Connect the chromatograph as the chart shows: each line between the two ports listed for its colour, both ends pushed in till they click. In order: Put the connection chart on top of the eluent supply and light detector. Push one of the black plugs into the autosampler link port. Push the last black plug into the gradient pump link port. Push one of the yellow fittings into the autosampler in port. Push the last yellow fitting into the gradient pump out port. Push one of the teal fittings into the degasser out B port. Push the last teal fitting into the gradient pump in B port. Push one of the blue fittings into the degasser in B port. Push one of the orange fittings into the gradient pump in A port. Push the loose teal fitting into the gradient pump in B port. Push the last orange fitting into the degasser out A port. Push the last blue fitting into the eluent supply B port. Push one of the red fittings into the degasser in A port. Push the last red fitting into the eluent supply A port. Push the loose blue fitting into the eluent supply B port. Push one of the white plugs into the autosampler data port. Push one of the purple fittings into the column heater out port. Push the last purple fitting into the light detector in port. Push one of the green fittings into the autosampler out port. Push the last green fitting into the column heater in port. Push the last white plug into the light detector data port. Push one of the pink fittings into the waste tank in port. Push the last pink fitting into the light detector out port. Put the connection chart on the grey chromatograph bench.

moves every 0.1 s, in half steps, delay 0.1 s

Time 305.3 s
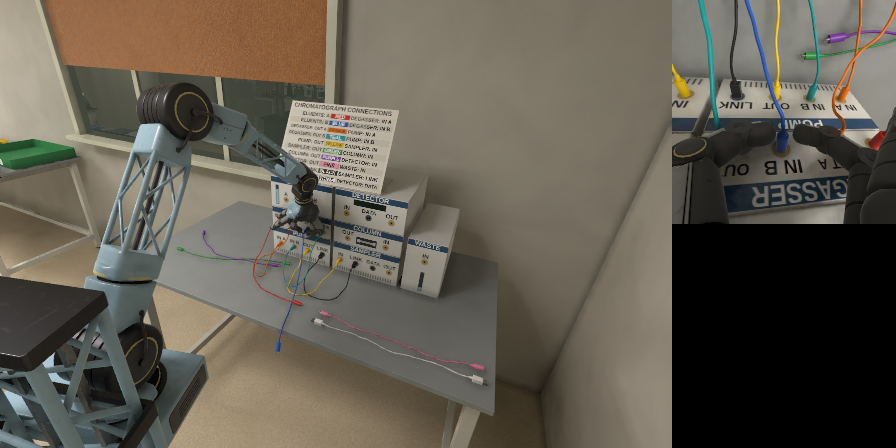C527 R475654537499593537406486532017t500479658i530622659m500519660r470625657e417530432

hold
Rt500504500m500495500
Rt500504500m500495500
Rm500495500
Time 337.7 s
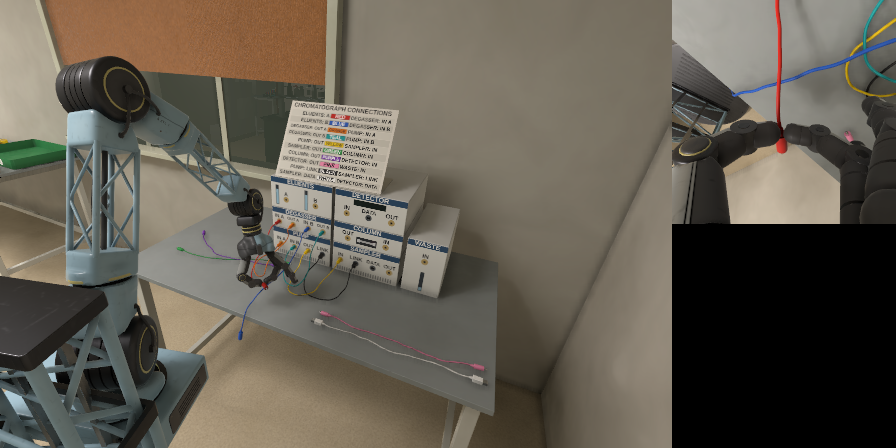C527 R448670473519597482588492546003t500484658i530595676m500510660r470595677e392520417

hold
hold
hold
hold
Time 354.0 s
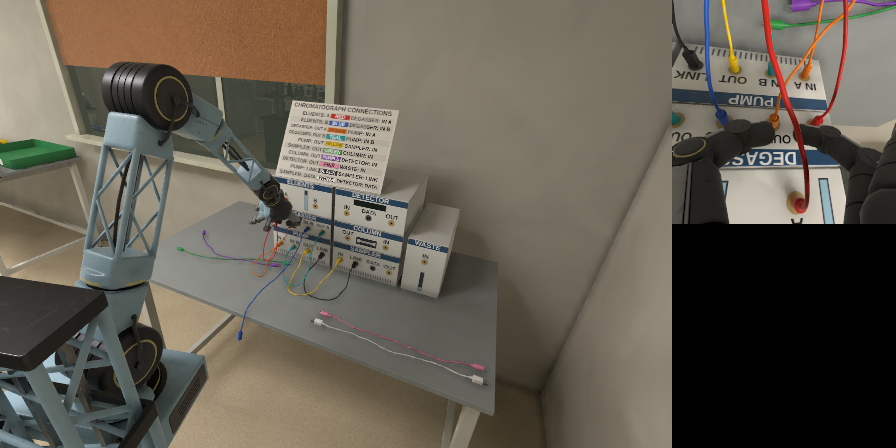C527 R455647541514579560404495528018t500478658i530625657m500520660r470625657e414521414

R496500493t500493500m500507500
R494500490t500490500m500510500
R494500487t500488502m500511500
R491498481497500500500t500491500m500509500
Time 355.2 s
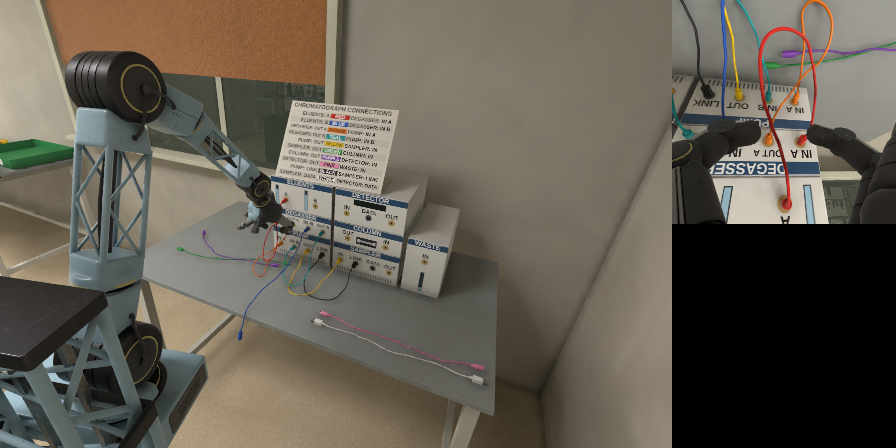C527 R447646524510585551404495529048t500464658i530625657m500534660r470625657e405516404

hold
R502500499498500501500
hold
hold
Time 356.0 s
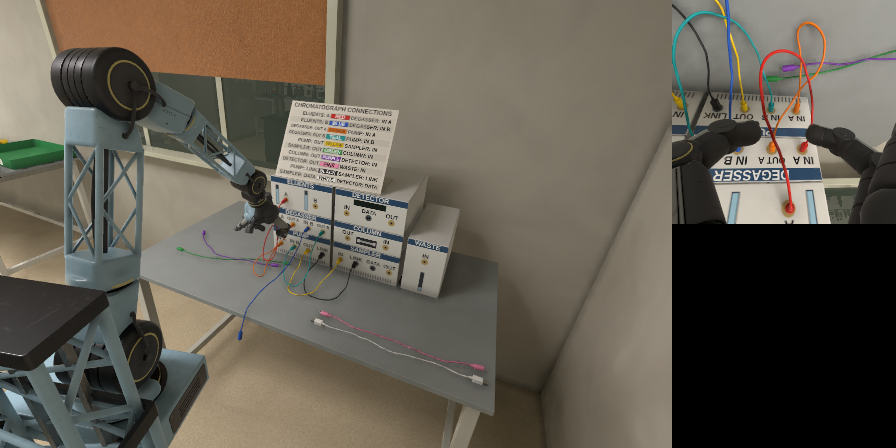C527 R445645517514588545408494539043t500465658i530625657m500531660r470625657e400514400

R486496448490532506500t500511500m500489500
R485496447490536506500t500509500m500495500
R485496447491542505500t500501500m500496500
R487498445491546505500t500501500
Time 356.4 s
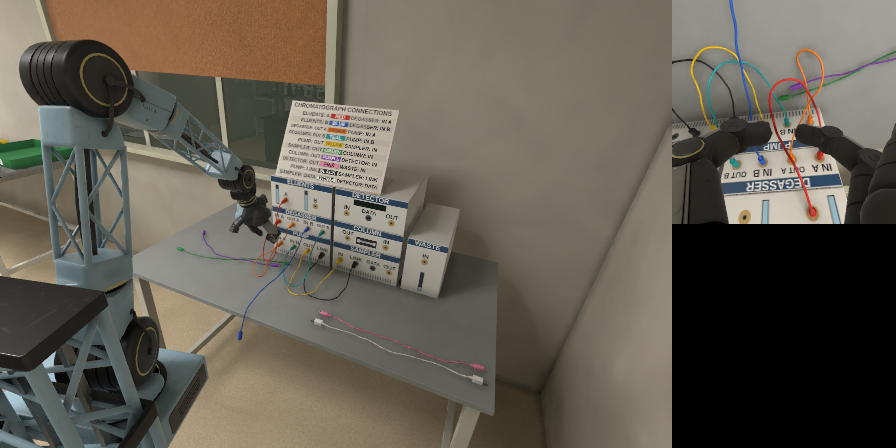C527 R442644506519592535421493561022t500477658i530625657m500521660r470625657e396513394

R486500448492550507500t500501500
R490502453494554508500t500501499i500499501m500497499r500499501
R492506457495556507500i500499500m500499500r500499500
R493506458495560504500t500501499m500499499
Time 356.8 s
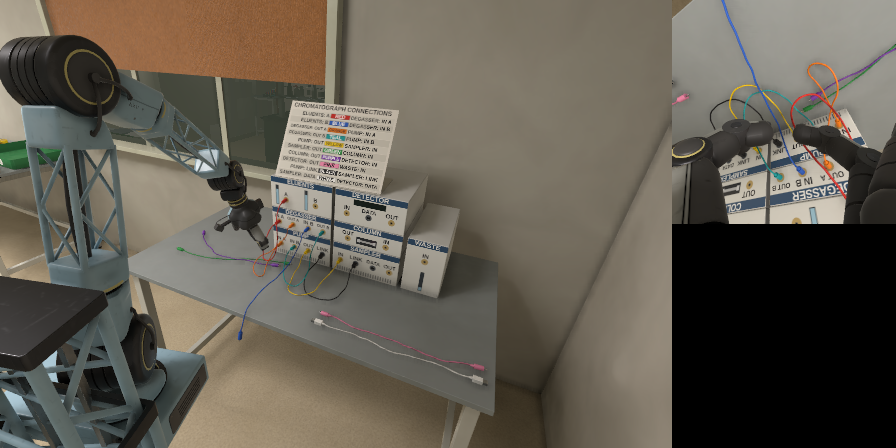C527 R440645495525594523450492586019t500477658i530625657m500519660r470624657e394512390

R494508460497564503500t500501500i500501499m500501500r500501499
R497510463498570504500i500505496e498502513
R498514464500572503500i500505496m500501501e500504518
R502516466498574501500t500501500
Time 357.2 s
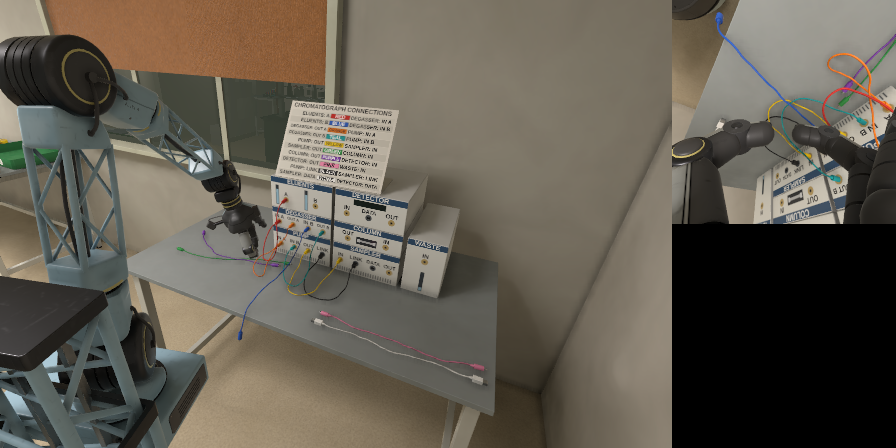C527 R439647486529595509496492600018t500478658i530624658m500519659r470625656e394512392

R499518469498578501500
R499520469500580500500
R502526469502578499500
R502532472500578497500
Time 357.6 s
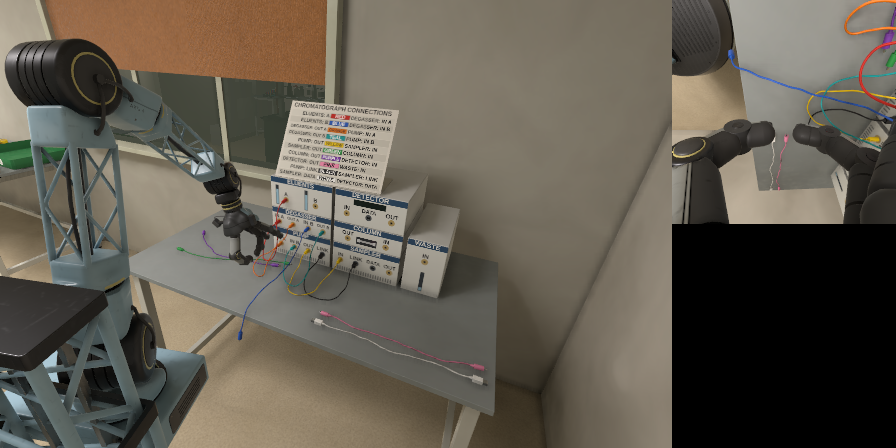C527 R439651479529595492551492586018t500478658i530624658m500519660r470625657e391514399

R500540473499580498500
R502546475496580498500
R503552476496578498500
R503560479495578497500
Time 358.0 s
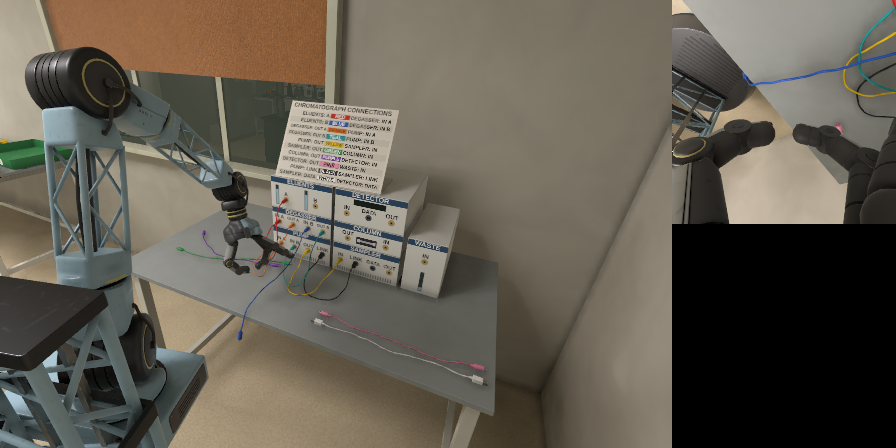C527 R439660473521595476590491543018t500478658i530623658m500519660r470625657e388519413

R503564482493576498500
R502564485493570501500
R504558486496560501500
R502548487496550501500
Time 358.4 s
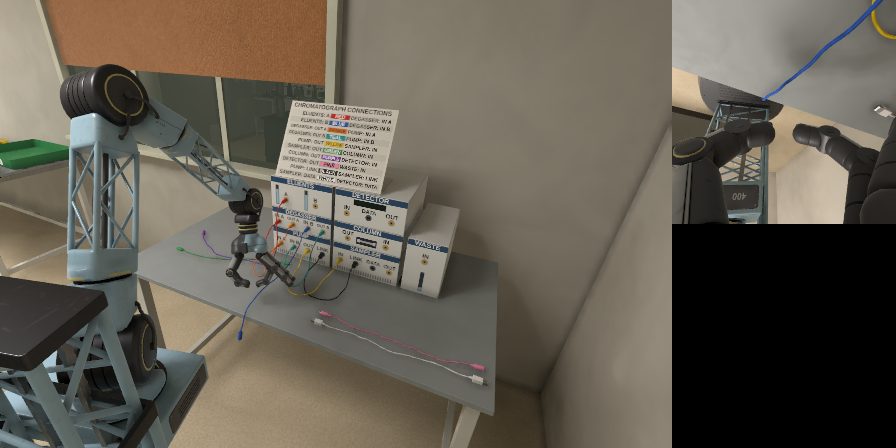C527 R439673469505593464599491490018t500478658i530623658m500519660r470625657e387527431

R502536490496538501500
R500526494498526501500
R500512497500514500500
hold
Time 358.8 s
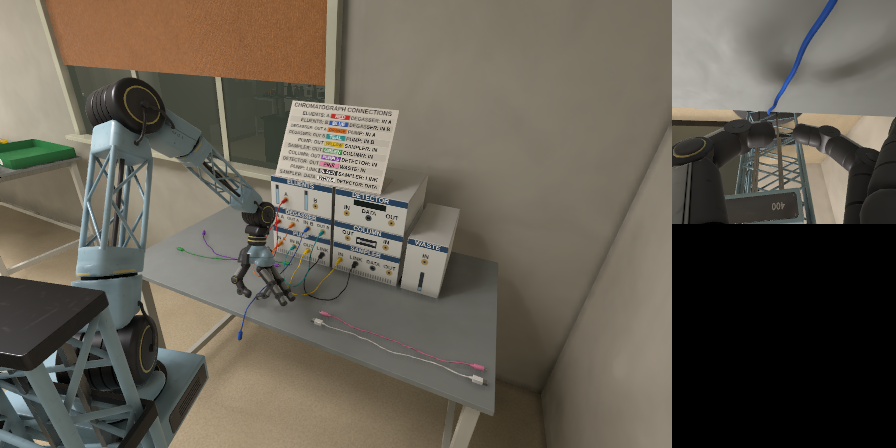C527 R439680467495592462593491466018t500478658i530623658m500519660r470625657e389532438

hold
R497516497501506502500
R493534492501512502500
R492546494500516500500
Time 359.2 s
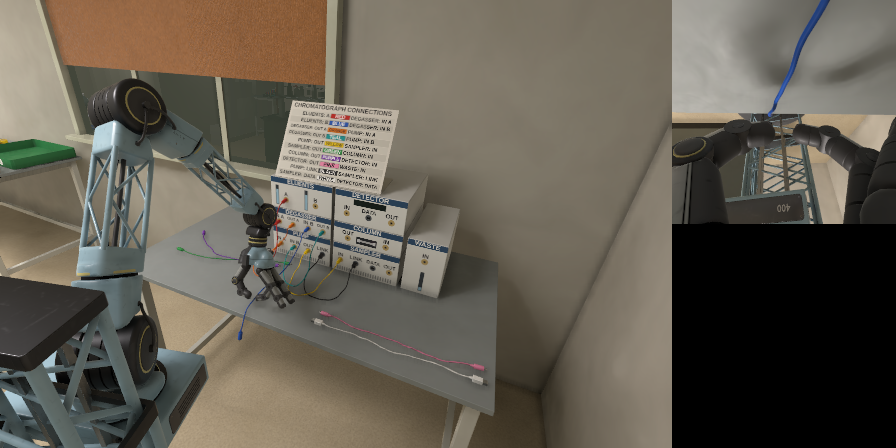C527 R439683467493592462592491462018t500478658i530623658m500519660r470625657e390533440

R492546494500514500500
R496538495500508500500
R500528497
R499514498
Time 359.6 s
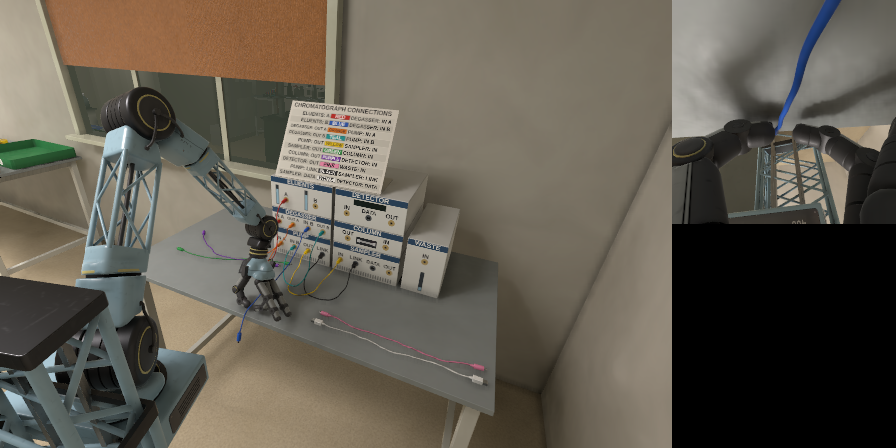C527 R438692466490592462589491455018t500478658i530623658m500519660r470625657e391537445

hold
Rt500499502
hold
Rt500498503
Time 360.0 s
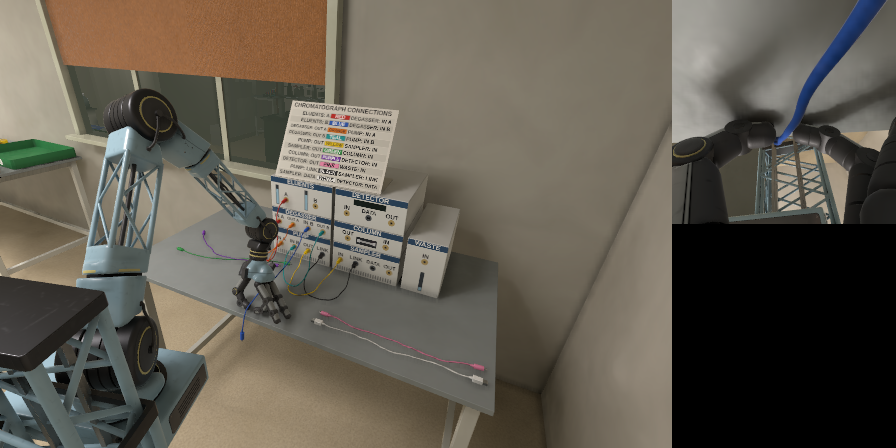C527 R437692466490592463589492455017t500480656i530623658m500519660r470625657e391537445

hold
hold
Rt500498504
hold
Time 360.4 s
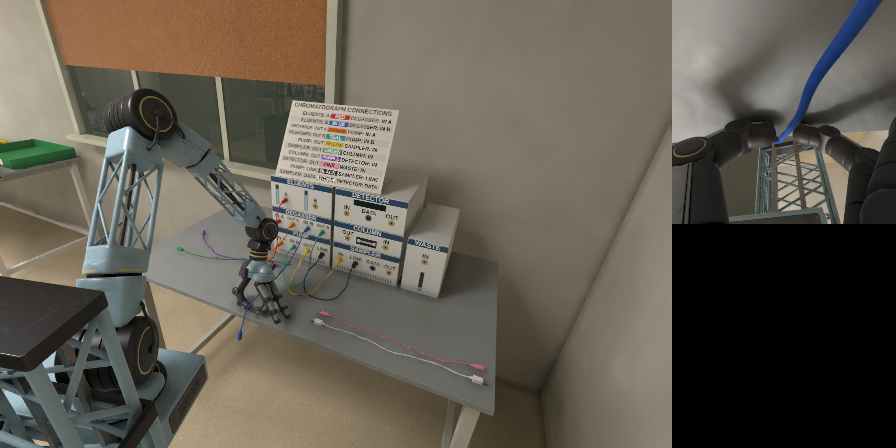C527 R437692466490592463589492455017t500479656i530623658m500519660r470625657e391537445

Rt500497504
hold
hold
Rt500496504
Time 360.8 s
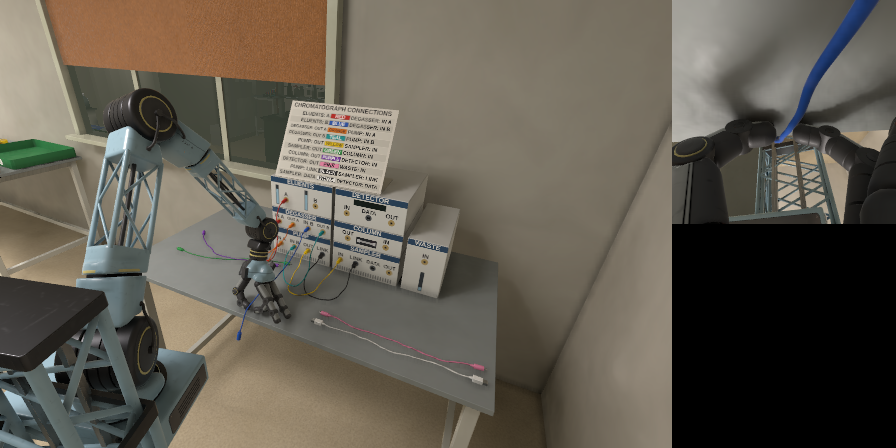C527 R437692466489592463589492455017t500480657i530623658m500519660r470625657e391537445

hold
hold
hold
Rt500496504
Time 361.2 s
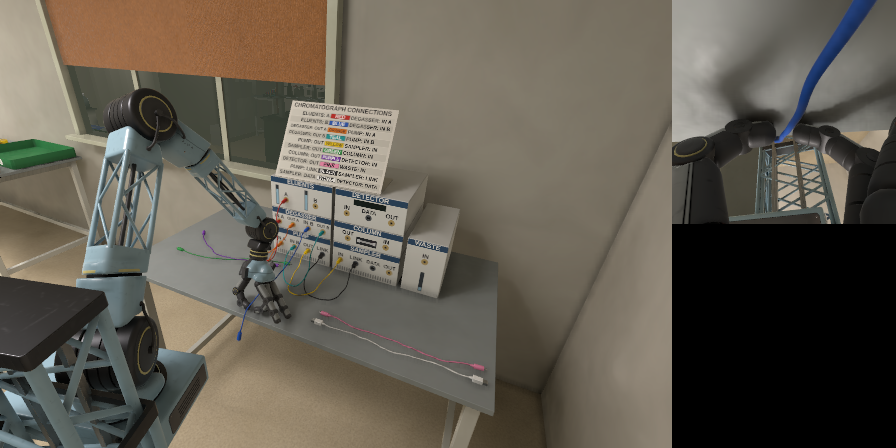C527 R437692466489592463589492455017t500479658i530623658m500519660r470625657e391537445

hold
Rt500495504
hold
hold
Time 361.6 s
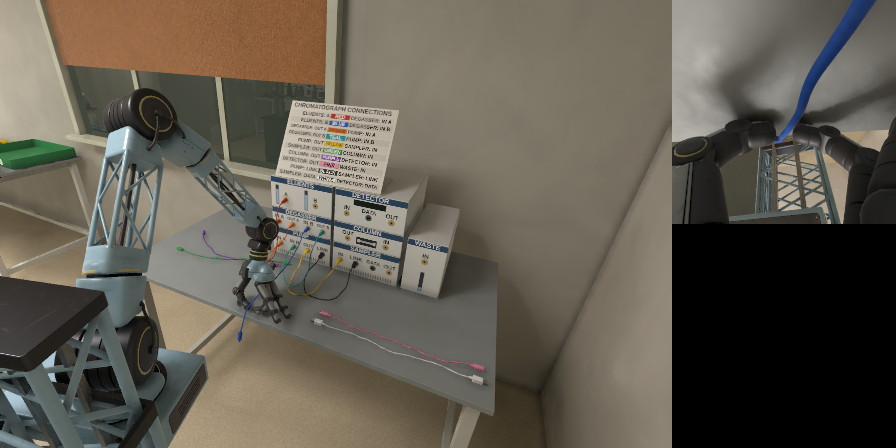C527 R437692466489592463589492455017t500479658i530623658m500519660r470625657e391537445

hold
Rt500495504
hold
R499508498499500498500
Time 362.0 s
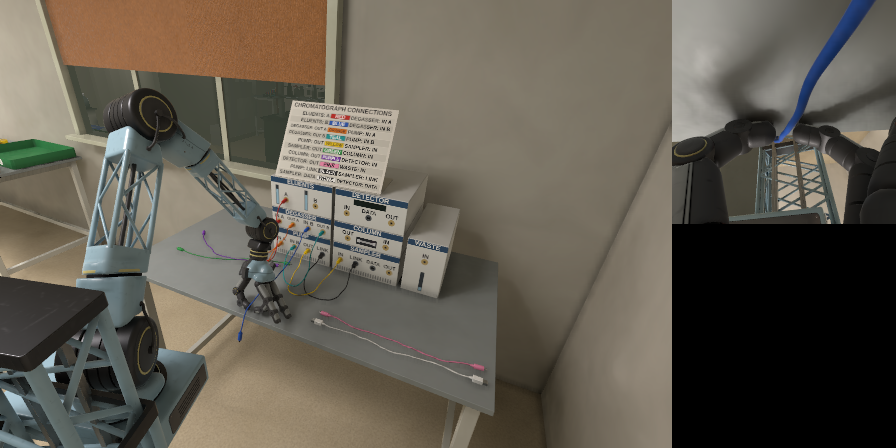C527 R437692466489592463589492455017t500479658i530623658m500519660r470625657e391537445

Rt500494504
hold
R499498498499500498500
R496486498
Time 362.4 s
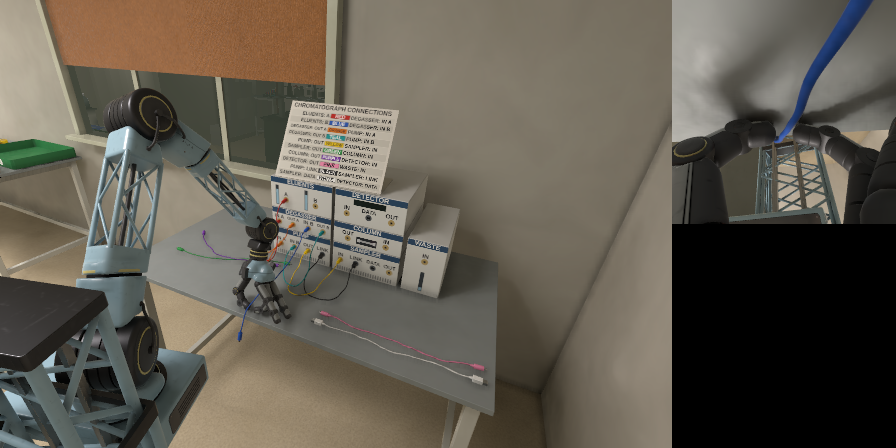C527 R437692466489592464589492454018t500479658i530623658m500519660r470625657e391537445

R495484497
Rt500500499
Rt500504497
hold
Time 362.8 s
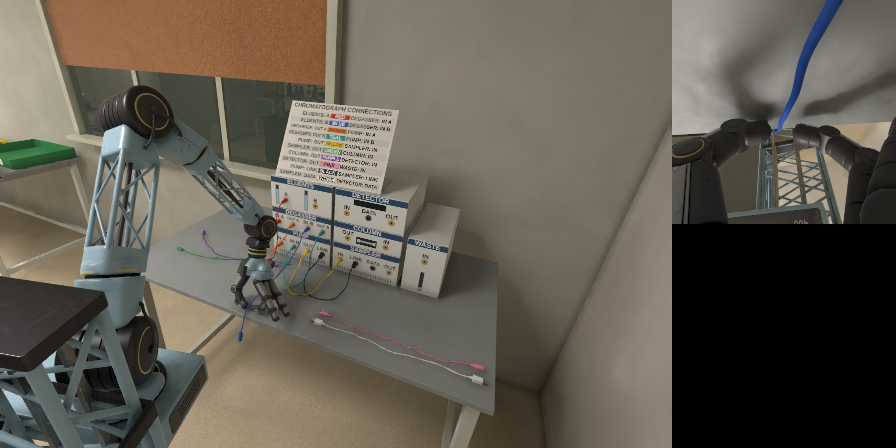C527 R437690465490592463589492454022t500474661i530623658m500519660r470625657e390535443

hold
hold
Rt500502499m500497500
Rt500505499m500495500
